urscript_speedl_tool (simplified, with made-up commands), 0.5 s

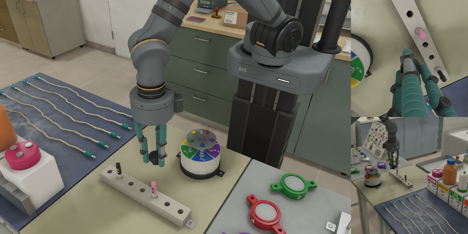R -57 526 547, 0 100 -1, -34 -1 -94, 34. Camera 657, 0 59 81, 100 1 0

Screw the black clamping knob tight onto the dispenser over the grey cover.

speedl(in_tool([0.116, -0.175, -0.076, -0.01, 0.00, -0.38]), a=5)
rq_move(208)
